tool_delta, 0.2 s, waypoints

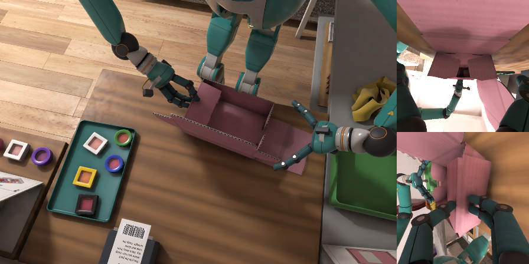R -30 750 424, 73 56 -38, -57 81 11, 22, tips 0 -22 146, 12 18 145, -12 17 145. L 231 755 312, -76 57 31, -38 0 -93, 126, tips 0 100 128, 12 -101 130, -12 -102 129. Base. Camera 817, -1 92 39, 100 1 0

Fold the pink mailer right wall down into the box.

R499505504499500500484t500509497i500499500m500499500 L502501513500499500500t500502498i500499499m500499500 B500500500
